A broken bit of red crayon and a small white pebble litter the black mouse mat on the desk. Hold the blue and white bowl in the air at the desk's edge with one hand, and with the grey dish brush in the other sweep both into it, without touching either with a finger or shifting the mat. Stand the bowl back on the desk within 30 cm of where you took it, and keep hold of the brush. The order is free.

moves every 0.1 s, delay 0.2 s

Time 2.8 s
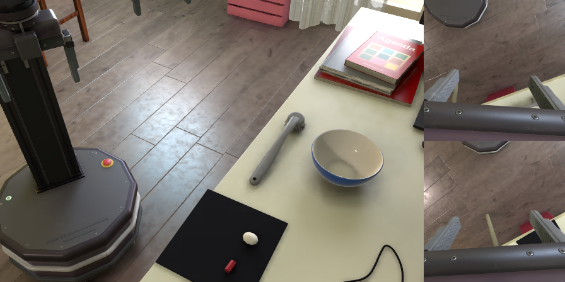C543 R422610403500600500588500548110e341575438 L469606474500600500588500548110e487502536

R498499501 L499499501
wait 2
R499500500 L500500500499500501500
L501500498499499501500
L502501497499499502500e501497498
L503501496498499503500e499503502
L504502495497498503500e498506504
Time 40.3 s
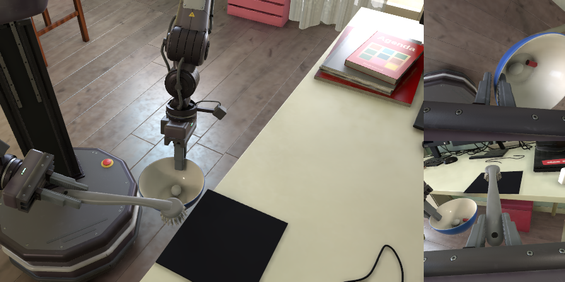C543 R434657378594529484481506402024e309590381 L478681424494596472480471406010e493572505

R495496497 L526460496499499500500
L532468493499498500500
L537478492499497500500
R499499500 L543487490499496500500
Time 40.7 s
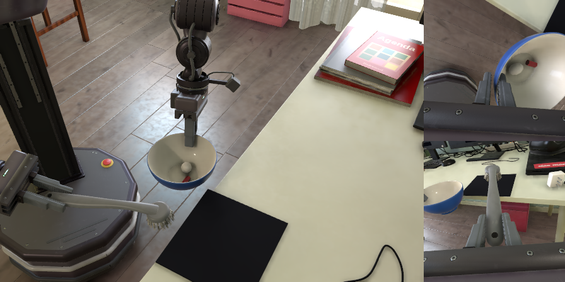C543 R430653374594529483480507402024e305587381 L486663425494596472481471406010e493567513

R499499500500500499500 L547495490499495500500e499495479
L549497490499495500500e499496475
L549498490499495499500
L542501492499495499500
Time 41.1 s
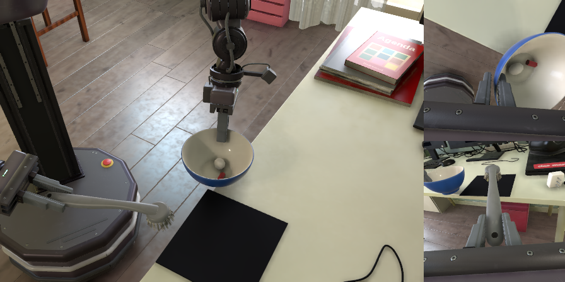C543 R430653374594529483480506402024e305587381 L502658421495596472485471405010e493564509

L534503493499496499500
L521506496
L511508498499499499500
L504507500499499500500
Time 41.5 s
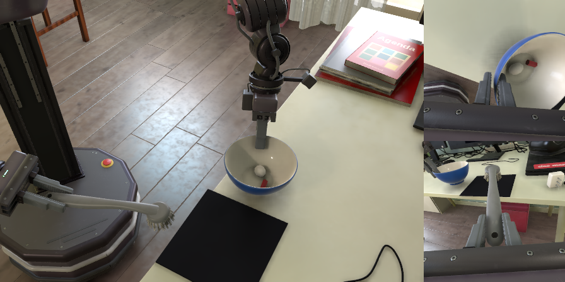C543 R430653374594529483480507402024e305587381 L525659417497596472493472404010e492565499

L500505500
hold
L498500502
hold
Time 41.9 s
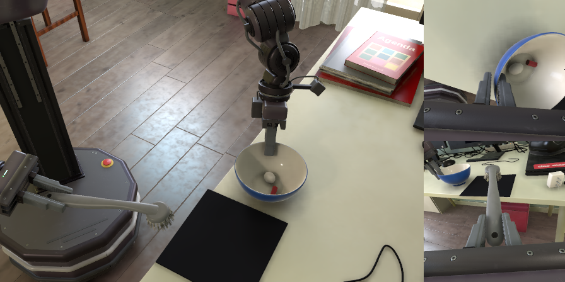C543 R430653374594529483480507402024e305587381 L528663416498596472494472404010e492567496

L498499501500500500500
L498499501
hold
L498500501501500500530
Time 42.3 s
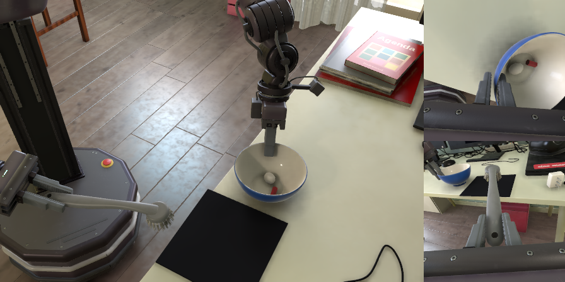C543 R430653374594529483480507402024e305587381 L528663416498596471494471405010e492567496

hold
hold
hold
hold
hold
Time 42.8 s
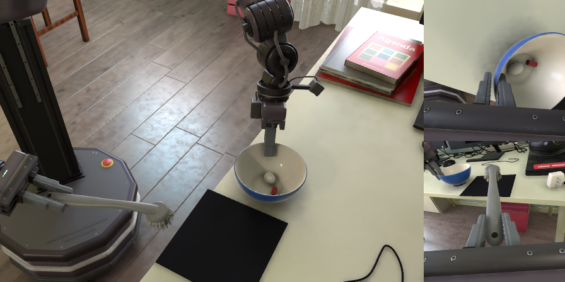C543 R430653374594529483480507402024e305587381 L528663416499596471494471405010e492567496

hold
hold
L499498501
L499494502
L499487504
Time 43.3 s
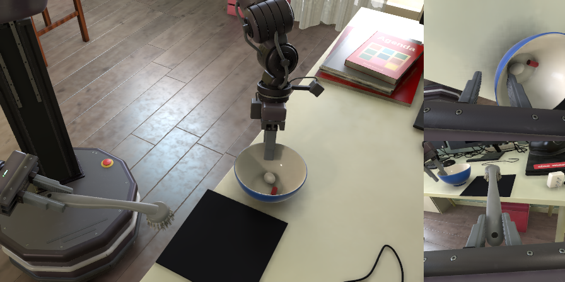C543 R430653374594529483480507402024e305587381 L528664416498596472494471404040e492567496

L499477507
L499469510
L499465511
L499465510
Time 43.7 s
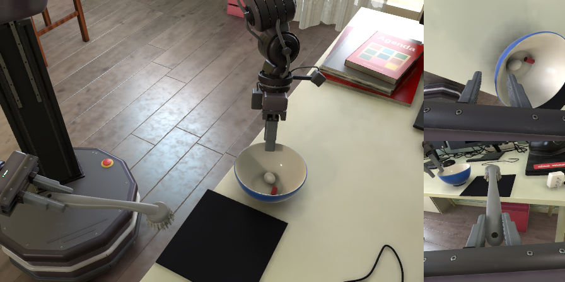C543 R430653374594529483480507402024e305587381 L528657418498596471494471404040e492565499

L499472508
L499481506
L499490503
L499496501
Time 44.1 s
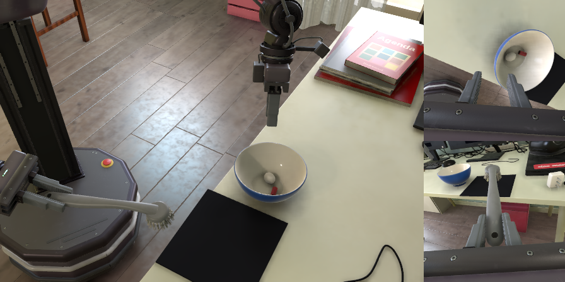C543 R430653374594528483480507402024e305587381 L528644422498596471494471404040e492561506

hold
hold
hold
hold
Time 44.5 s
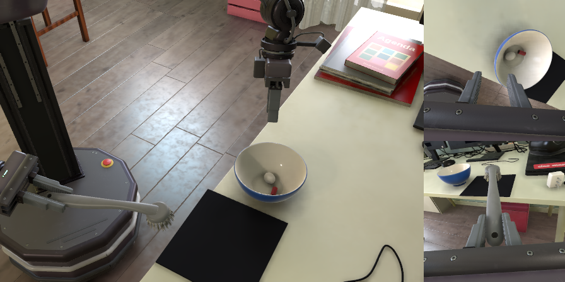C543 R430653374594529483480507402024e305587381 L528642423498596471494471404040e492560506

hold
hold
hold
hold
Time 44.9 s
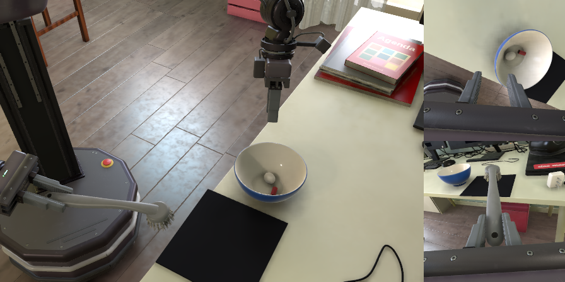C543 R430653374594529483480507402024e305587381 L528642423498596472494471404040e492560506

hold
hold
hold
hold
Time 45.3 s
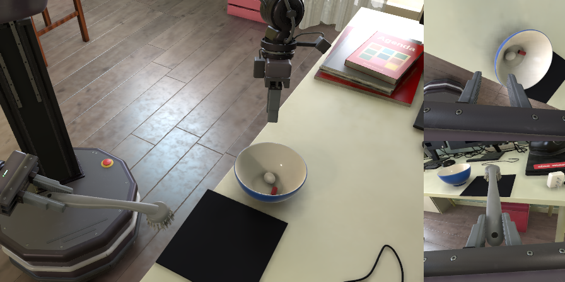C543 R430653374594529483480507402024e305587381 L528642423498596472494471404040e492560506

done
